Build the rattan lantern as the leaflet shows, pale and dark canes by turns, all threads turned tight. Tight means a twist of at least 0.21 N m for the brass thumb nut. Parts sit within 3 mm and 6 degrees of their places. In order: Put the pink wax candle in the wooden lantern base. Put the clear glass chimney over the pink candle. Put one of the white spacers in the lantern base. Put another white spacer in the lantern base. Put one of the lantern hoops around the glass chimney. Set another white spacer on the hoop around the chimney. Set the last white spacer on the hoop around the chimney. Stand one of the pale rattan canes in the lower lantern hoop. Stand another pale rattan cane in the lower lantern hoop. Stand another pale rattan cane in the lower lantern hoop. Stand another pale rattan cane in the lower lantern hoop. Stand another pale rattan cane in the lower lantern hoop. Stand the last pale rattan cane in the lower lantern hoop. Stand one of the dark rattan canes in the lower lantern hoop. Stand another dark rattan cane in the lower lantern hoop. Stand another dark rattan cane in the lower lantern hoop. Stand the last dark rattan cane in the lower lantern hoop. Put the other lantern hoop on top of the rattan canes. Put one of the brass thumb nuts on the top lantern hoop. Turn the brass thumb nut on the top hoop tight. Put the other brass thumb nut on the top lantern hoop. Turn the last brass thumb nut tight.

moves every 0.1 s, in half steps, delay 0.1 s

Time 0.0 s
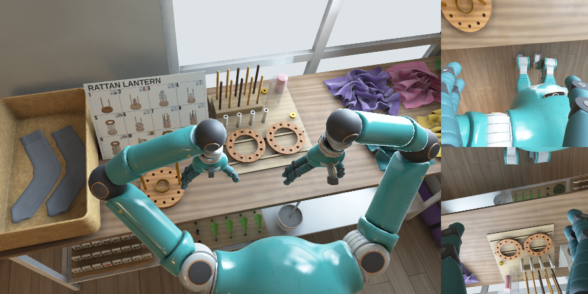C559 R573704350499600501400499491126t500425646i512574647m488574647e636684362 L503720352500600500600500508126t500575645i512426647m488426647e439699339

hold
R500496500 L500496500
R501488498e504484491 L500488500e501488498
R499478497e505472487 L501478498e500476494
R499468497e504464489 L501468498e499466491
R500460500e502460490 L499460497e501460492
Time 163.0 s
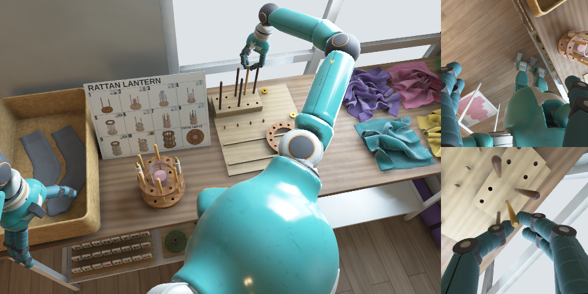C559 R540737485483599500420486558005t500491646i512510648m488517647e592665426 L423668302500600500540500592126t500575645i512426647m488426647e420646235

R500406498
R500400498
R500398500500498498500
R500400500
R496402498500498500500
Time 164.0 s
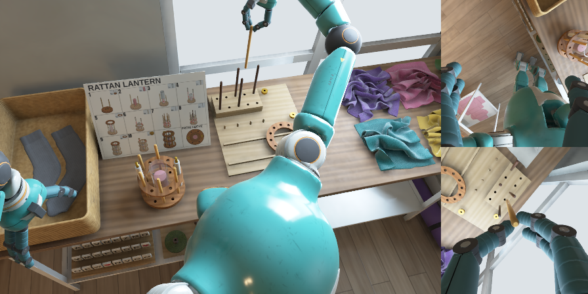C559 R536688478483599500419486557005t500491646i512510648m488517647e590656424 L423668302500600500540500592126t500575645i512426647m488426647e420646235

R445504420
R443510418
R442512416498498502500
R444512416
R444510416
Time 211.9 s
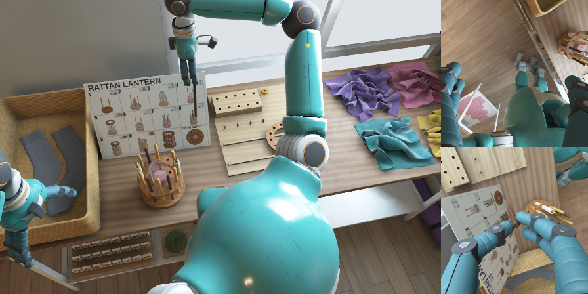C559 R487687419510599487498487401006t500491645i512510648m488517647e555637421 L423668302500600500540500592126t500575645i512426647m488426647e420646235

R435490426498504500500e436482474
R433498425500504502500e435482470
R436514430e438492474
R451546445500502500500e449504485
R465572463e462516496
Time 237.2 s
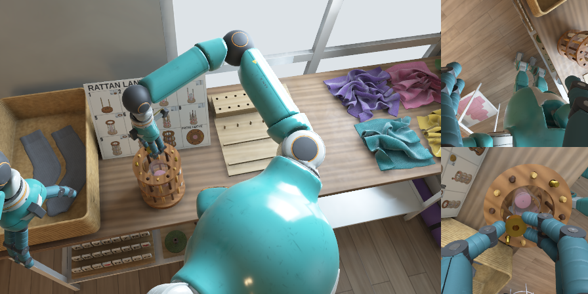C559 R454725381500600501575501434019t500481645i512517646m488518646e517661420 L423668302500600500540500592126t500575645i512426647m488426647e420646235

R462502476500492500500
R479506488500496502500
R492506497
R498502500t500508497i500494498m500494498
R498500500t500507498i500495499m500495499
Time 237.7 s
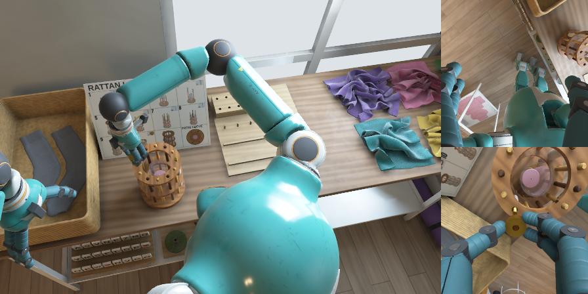C559 R444724375500600501580501440019t500481645i512517646m488518646e508662413 L423668302500600500540500592126t500575645i512426647m488426647e420646235

hold
hold
Ri500494498
hold
R500502500
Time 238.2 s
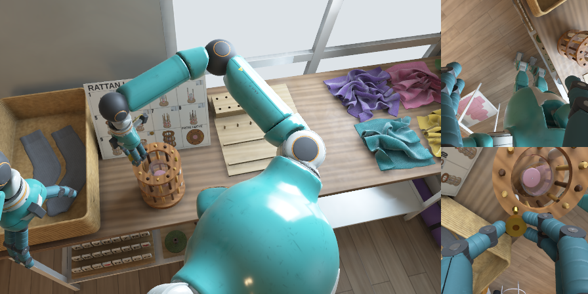C559 R444724375499600501580501439020t500481645i512518647m488519647e507662413 L423668302500600500540500592126t500575645i512426647m488426647e420646235

R502514502
R504528504
R504530504
R502524500
R500520498
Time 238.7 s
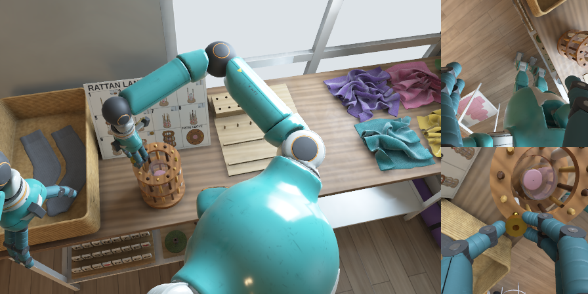C559 R444730376499600501580501439020t500481645i512518647m488519647e508665414 L423668302500600500540500592126t500575645i512426647m488426647e420646235

R500518500
R500518500
R500516500500502500500
R500510500500516500500
R500502500500534500500e500490498
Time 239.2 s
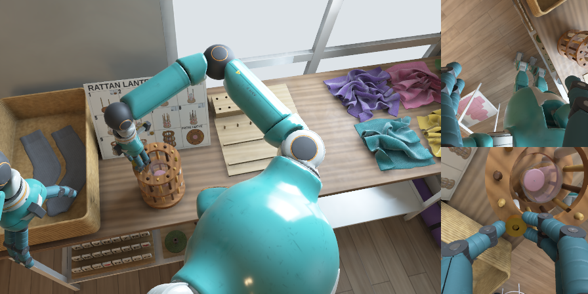C559 R444734376499600501578501438020t500481645i512517647m488518647e507668415 L423668302500600500540500592126t500575645i512426647m488426647e420646235

R502502500500562500500t500508497i500494498m500494498
R502502500500588500500t500509497i500493498m500493498
R502502500500600500500e500486496
R502502500500600500500t500510496m500492497
R502502500500602500500
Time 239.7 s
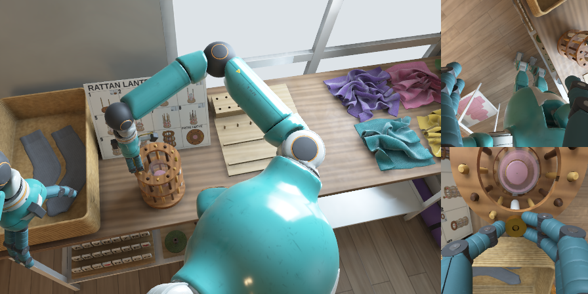C559 R445735376499600501518501402019t500481645i512517646m488518646e507665414 L423668302500600500540500592126t500575645i512426647m488426647e420646235

R502502500500602500500e501484494
R502500500500602500500i500493498
R502500500500600500500
R500502500500600500500e499482492
R500502500500602500500
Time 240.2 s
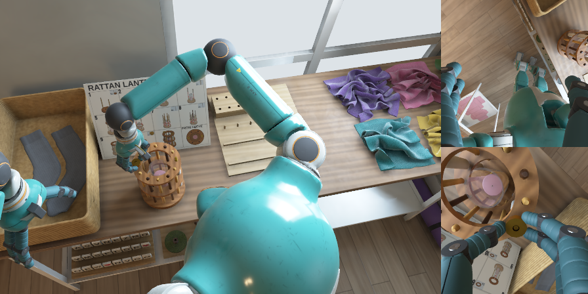C559 R445735376500600501430500429019t500481645i512517646m488518646e507662413 L423668302500600500540500592126t500575645i512426647m488426647e420646235

R502500500500602500500
R500502500500600500500e499482490
R500502500500600500500
R500500500500600500500
R500502500500600500500e495482487
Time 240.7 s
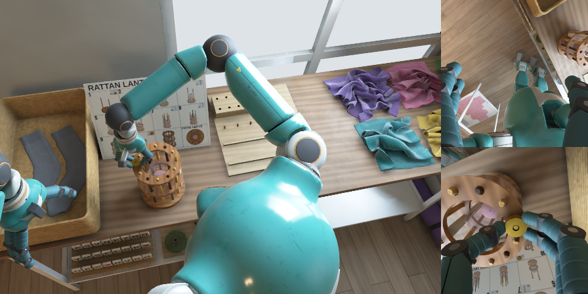C559 R445735375499600501401499516019t500481645i512517646m488518646e507656410 L423668302500600500540500592126t500575645i512426647m488426647e420645235

R500502500500602500500
R500500502500602500500
R500500502500600500500e498478484
R500502502500600500500
R500502502500602500500
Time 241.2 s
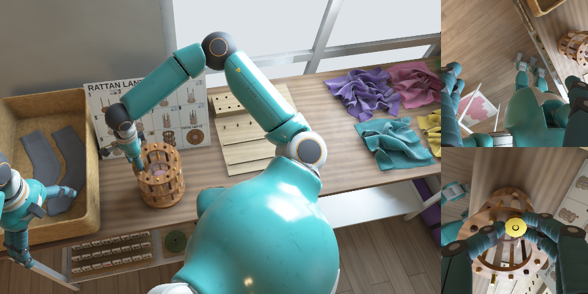C559 R445735375499600500456499590019t500481645i512517646m488518646e507651407 L423668302500600500540500592126t500575645i512426647m488426647e420646235

R500502502500602500500e496478482
R500502502500600500500
R500502502500600500500
R500500504500594498500e496478478
R500502504500560498500
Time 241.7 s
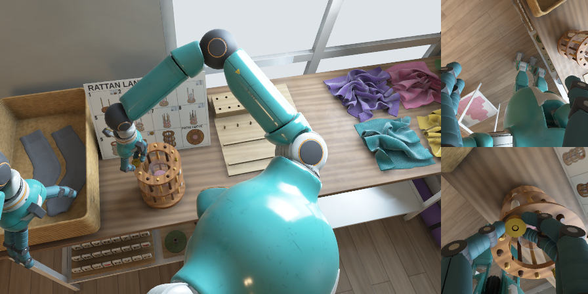C559 R444735375499600500547500588019t500481645i512516646m488517646e506645403 L423668302500600500540500592126t500575645i512426647m488426647e420646235

hold
hold
hold
R502500502t500505498i500497499m500497499
R502498500500494500500t500501500i500501500m500499500
R502494500500482500500t500499500i500502500m500502500
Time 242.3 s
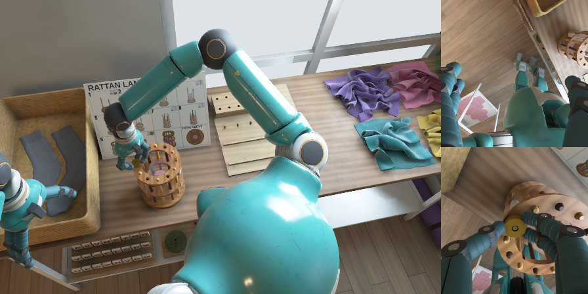C559 R444735375500600500562500578020t500480645i512516646m488517646e506643400 L423668302500600500540500592126t500575645i512426647m488426647e420646235

R502492500500466500500t500498500i500503500m500503500
R502492498500436500500t500498500i500503500m500503500
R500496498500406500500i500502500e504518518
R500500498500394500500i500503500
R498500500500392500500i500503500m500501500
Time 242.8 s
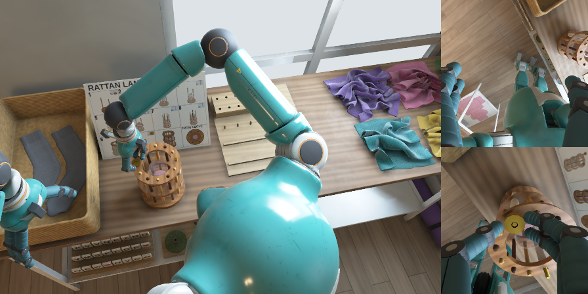C559 R445733375500600500519500598026t500477645i512520646m488521646e507646403 L423668302500600500540500592126t500575645i512426647m488426647e420646235

R500502500500392500500m500502500e502524518
R500500500500392500500
R500500498498390500500e501520514
R500502500498390500500
R500500500500392500500
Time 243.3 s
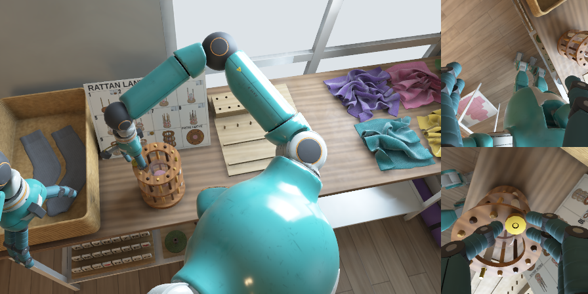C559 R445733375500600500426499567029t500477645i512522646m488523646e507652408 L423668302500600500540500592126t500575645i512426647m488426647e420646235

R500498500500392500500e501518508
R500500498500390500500
R498500498500392500500
R500504500500392500500e499518510
R500500500500392500500
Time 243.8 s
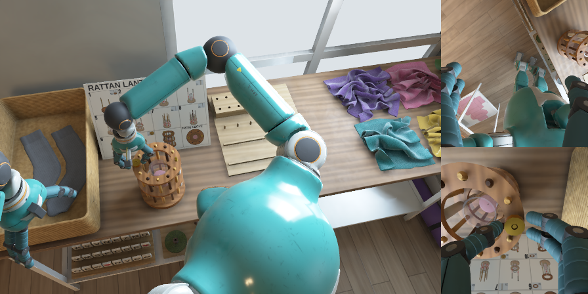C559 R445733375500600500405500470029t500477645i512523646m488523646e507659411 L423668302500600500540500592126t500575645i512426647m488426647e420645235

R500498500500392500500
R500498500500392500500e501514506
R500502500500392500500
R498500500500392500500e500514504
R500502500500392500500
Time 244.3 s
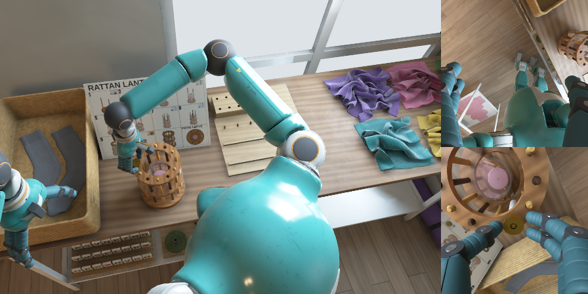C559 R445733375500600501476500403029t500476646i512523646m488523646e507663413 L423668302500600500540500592126t500575645i512426647m488426647e420646235

R500500500500392502500e500512504
R500502498500390500500
R500500498500392500500
R500500500500392500500e500512502
R500500500500392500500
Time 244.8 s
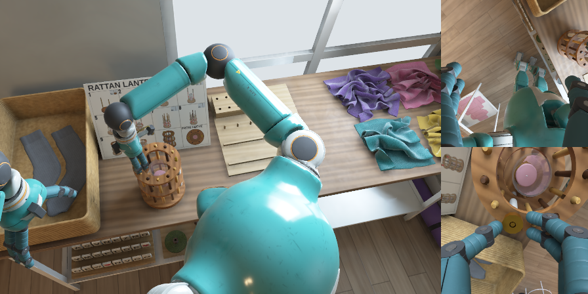C559 R445733375499600500571501429029t500476646i512523646m488523646e507668415 L423668302500600500540500592126t500575645i512426647m488426647e420646235

R500500500500392500500
R500506500500396500500e498512504
R500504500500422500500
R500504500500450500500
R500502500500476502500
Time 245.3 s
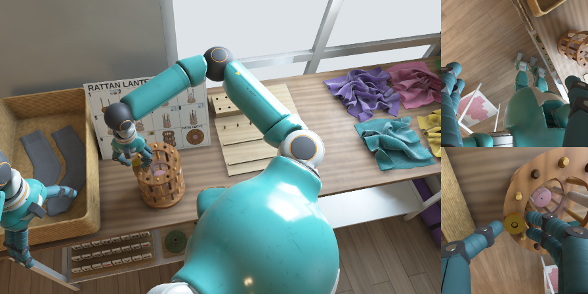C559 R445734375500600500599500515029t500476646i512523646m488523646e507671415 L423668302500600500540500592126t500575645i512426647m488426647e420646235

hold
R500502500500500500500
hold
hold
hold
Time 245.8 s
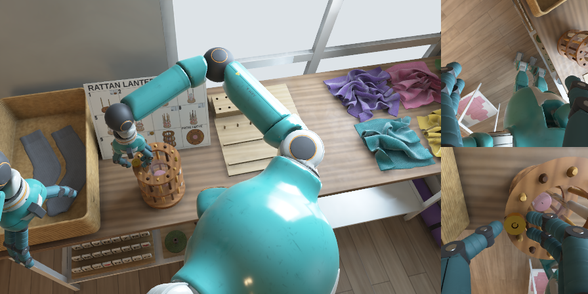C559 R445735375499600500597501525029t500476646i512523646m488523646e507671416 L423668302500600500540500592126t500575645i512426647m488426647e420646235

Rt500504500i500496500m500497501
Rt500505500i500495500m500496501
Rt500505500i500495500m500496500
Rt500500499i500495500m500494500
Rt500499500i500500499m500494500
Rm500495500
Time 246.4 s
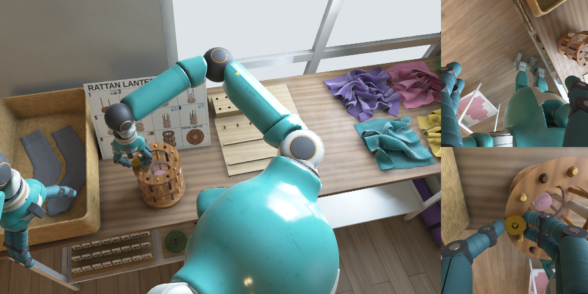C559 R445735375499600500597501525022t500479646i512519647m488518647e507671416 L423668302500600500540500592126t500575645i512426647m488426647e420646235

Ri500501500m500494500
Rt500503499i500498500m500498499
Rt500507498i500495499m500496498
Rt500506498
R498500500500502500500t500506498m500495498
R498500500500516500500t500506498i500495499m500494498
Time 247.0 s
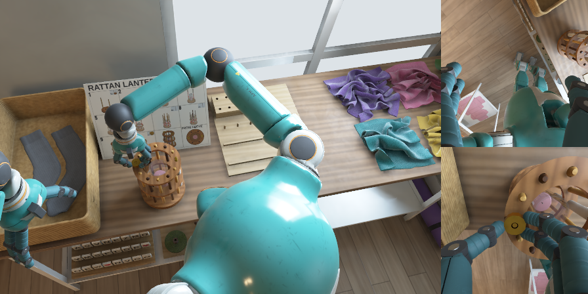C559 R445735375499600500597500525020t500480645i512519646m488515647e507671416 L423668302500600500540500592126t500575645i512426647m488426647e420646235

R498500502500534500500t500506498i500494499
R498500502500564500500i500494498e500488496
R498500502500590500500
R498500502500600500500
R498500504500602500500t500508497i500494498m500493497e500488498
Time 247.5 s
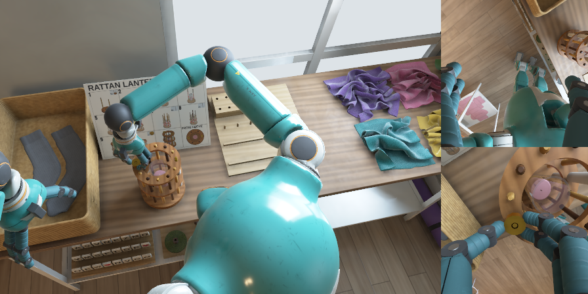C559 R444735375499600500595501470019t500480645i512518646m488514647e507670415 L423668302500600500540500592126t500575645i512426647m488426647e420645235

R498500504500604500500t500506498m500494498
R498500504500604500500
R500500504500604500500t500507498m500493498e500484496
R500500504500604500500t500508497i500493498m500492497
R502500504500604500500t500509497i500492498m500491497
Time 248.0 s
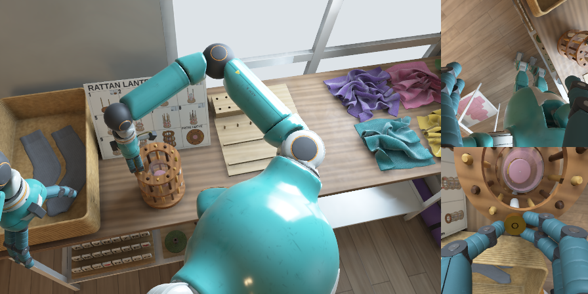C559 R444735376499600501528501404019t500480645i512518646m488514647e507667414 L423668302500600500540500592126t500575645i512426647m488426647e420646235

R502500504500604500500e502484496
R502500504500604500500i500491497
R504500504500602500500
R504500502500602500500e501484494
R504500502500602498500
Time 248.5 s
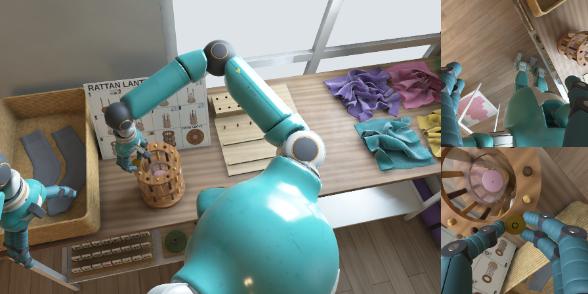C559 R444735376499600501436500423018t500481645i512518646m488514647e507663413 L423668302500600500540500592126t500575645i512426647m488426647e420646235

R504500502500602498500
R504500502500604500500e501480492
R504500500500604500500
R504500500500604500500
R504500500500604500500e499480490
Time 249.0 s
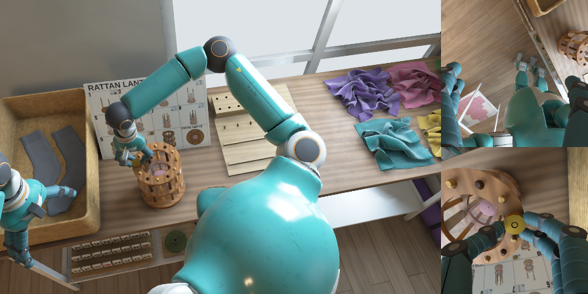C559 R445735377500600501401500510018t500480645i512518646m488513646e507658412 L423668302500600500540500592126t500575645i512426647m488426647e420645235

R504500498500604500500t500508497i500492497m500494497
R502500498500604500500t500509497i500491497
R502500498500604500500t500508497i500493497m500495498e497478486
R502500498500602500500t500506498i500494498m500497499
R500500498500602500500
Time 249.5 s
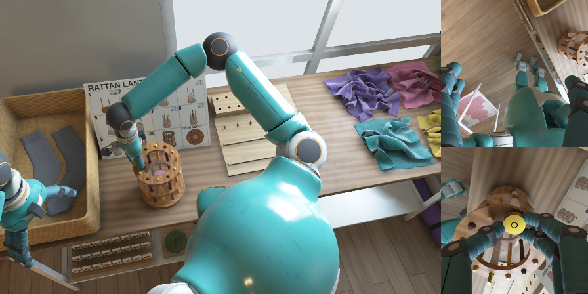C559 R445735376500600500453499588018t500480645i512518646m488513646e507653409 L423668302500600500540500592126t500575645i512426647m488426647e420646235

R500500498500604500500e496476482
R500500500500604500500
R498500500500604500500
R498500500502596500500t500509497i500494498m500495498e496476478
R498500502502560500500t500510497i500493498
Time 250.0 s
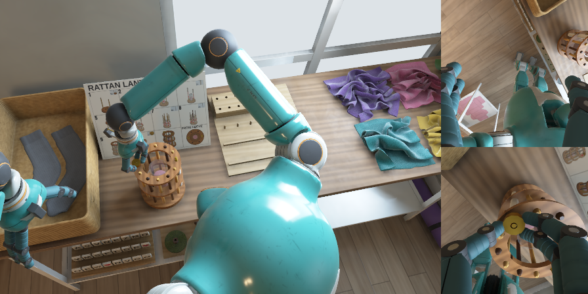C559 R445735375500600500547500588019t500479645i512517646m488513646e507647404 L423668302500600500540500592126t500575645i512426647m488426647e420646235

R500500502500520500500t500511496m500494498
hold
R500500504500500500500
Rt500508497i500495498m500496498
Rt500503499i500498499m500499499
R500500502t500499500i500501500m500501500
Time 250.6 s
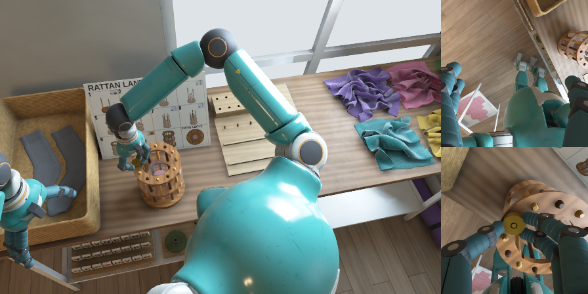C559 R445735375499600500562500578020t500478645i512518646m488513646e506645402 L423668302500600500540500592126t500575645i512426647m488426647e420646235

Rt500498500i500502500m500502500
Rt500497500i500504500m500503500
Rm500503500
hold
Rm500505500
R500498500500496500500t500501500i500501500m500506500
R498494500500484500500
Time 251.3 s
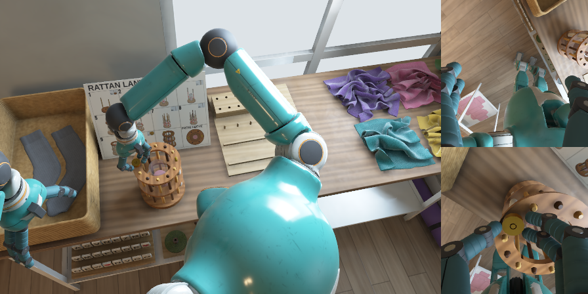C559 R445735375500600500562500578027t500475645i512522646m488518646e506645402 L423668302500600500540500592126t500575645i512426647m488426647e420646235

R496490500500466500500
R496492500500438500500
R498496500500412500500e503516514
R500500500500400500500
R500500500500398500500
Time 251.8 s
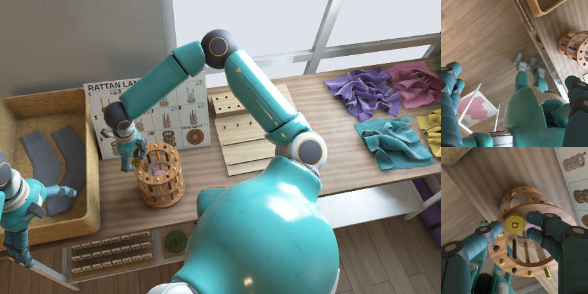C559 R444733375499600501521500598029t500476645i512522646m488523646e507648405 L423668302500600500540500592126t500575645i512426647m488426647e420646235

R500502498500400500500e501520514
R500500498500400500500
R500500500500398500500
R500500500500398500500e501518510
R500500500500400500500
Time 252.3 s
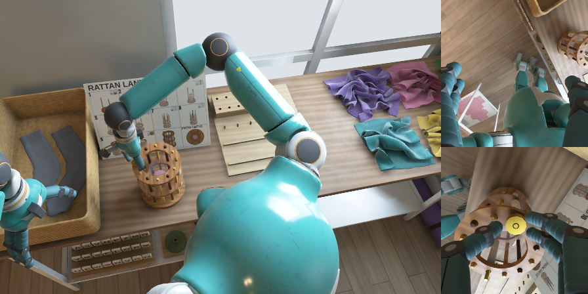C559 R444733375499600501432499573029t500476645i512522646m488523646e507654409 L423668302500600500540500592126t500575645i512426647m488426647e420646235

R500500498500398500500
R500502500500400498500e499518508
R500500500500400500500
R500498500500398500500
R500500500500398500500e499514506
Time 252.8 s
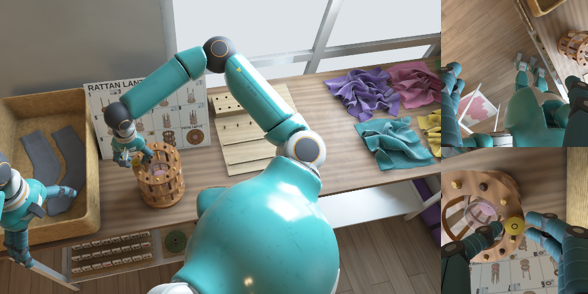C559 R444733375499600501401499486029t500476645i512522646m488523646e507659412 L423668302500600500540500592126t500575645i512426647m488426647e420646235

R498500500500398500500
R500500500500400500500
R500500500500400500500e500514504
R500500498500398500500
R500500498500398500500
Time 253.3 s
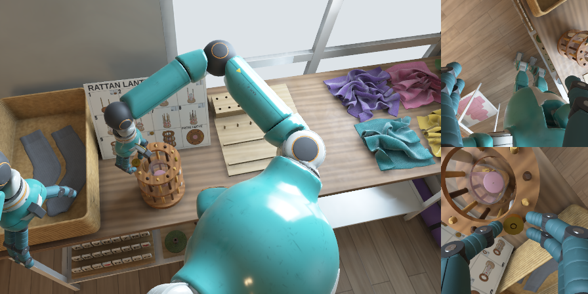C559 R445733375499600500455500411029t500476645i512522646m488523646e507663413 L423668302500600500540500592126t500575645i512426647m488426647e420645235

R500502500500400500500e498512504
R500500500500400500500
R500498500500398500500
R500498500500398500500e500510502
R500502500500398500500
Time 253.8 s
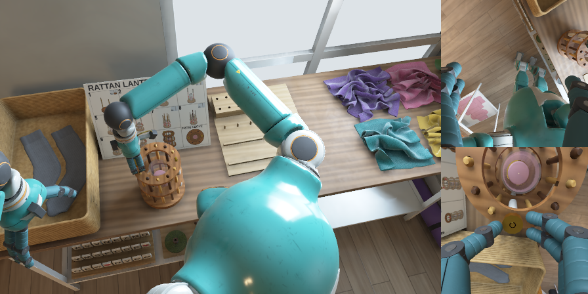C559 R445733375500600500548500412029t500476645i512522646m488523646e507667415 L423668302500600500540500592126t500575645i512426647m488426647e420646235

R500500500500398500500
R500502500500398500500e500510502
R500502500500398502500
R500502498500404502500
R500506500500426500500
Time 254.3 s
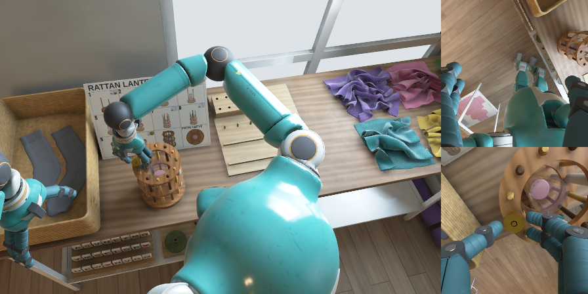C559 R444733375499600500599501489029t500476645i512522646m488523646e507670415 L423668302500600500540500592126t500575645i512426647m488426647e420645235

R500506500500452500500e498502500
R500506500500476500500
hold
R500502500
hold
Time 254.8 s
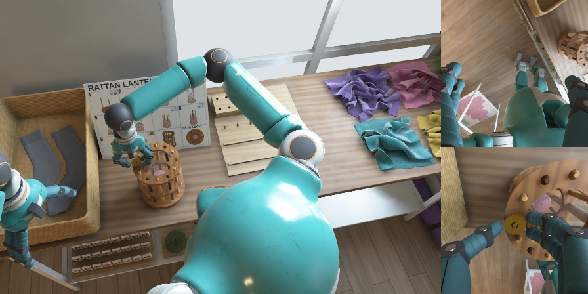C559 R445735375500600500596500529029t500476645i512522646m488523646e507672416 L423668302500600500540500592126t500575645i512426647m488426647e420646235

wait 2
Rt500505500i500496500m500496500
hold
Rt500505500
Rt500499500i500496501m500496501
Rt500499500i500501501m500496501
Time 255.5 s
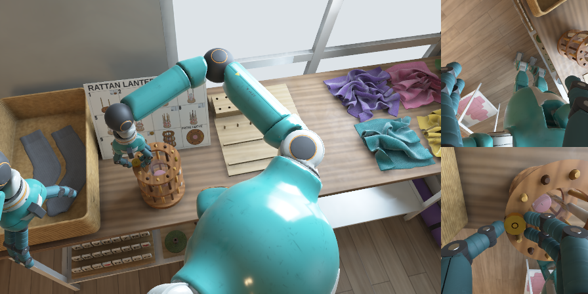C559 R445735375500600500596500529023t500479646i512520646m488519646e507672416 L423668302500600500540500592126t500575645i512426647m488426647e420646235

R500500500i500501500m500496500
Rm500494500
Rm500494500
Rt500504499i500497499m500498499
Rt500507498i500494499m500496498
R498500500500508500500t500506498i500495499
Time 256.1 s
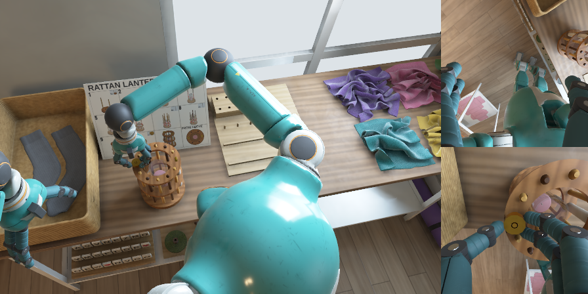C559 R445735375500600500596500529021t500479646i512519647m488515647e507672416 L423668302500600500540500592126t500575645i512426647m488426647e420646235

R498500500500524500500t500506498i500495499m500495498
R498500500500548500500t500506498i500494498m500494497
R498500502500578500500t500507498
R498500502500598500500e500486496
R498500502502604500500
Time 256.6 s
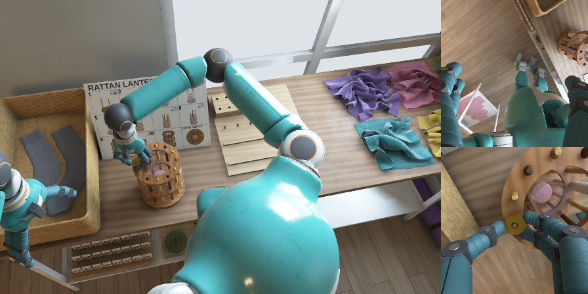C559 R444735375499600500599501483019t500480645i512518646m488514646e507672415 L423668302500600500540500592126t500575645i512426647m488426647e420646235

R498500504502604500500
R498500504500604500500e500488498
R500500504500604500500
R500500504500604500500
R500500504500604500500i500493498e502486498
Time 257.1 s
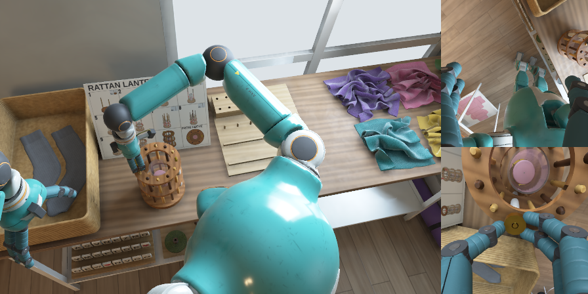C559 R444735376499600501540501408019t500481645i512519646m488514646e506668414 L423668302500600500540500592126t500575645i512426647m488426647e420646235

R502500504500606500500m500495499
R502500504500604500500
R502500504500604500500e502484496
R502500502500606500500t500506498
R504500502500604500500
